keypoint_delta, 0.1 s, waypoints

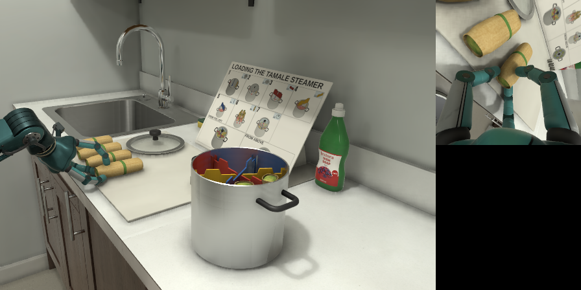R -299 415 914, 67 57 47, 73 -41 -54, 33, tips 0 -26 152, 20 12 152, -22 13 152. Camera 449, 1 35 94, 100 -2 0

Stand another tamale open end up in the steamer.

R508462506516492489486508511t500510497i492495497m511493495
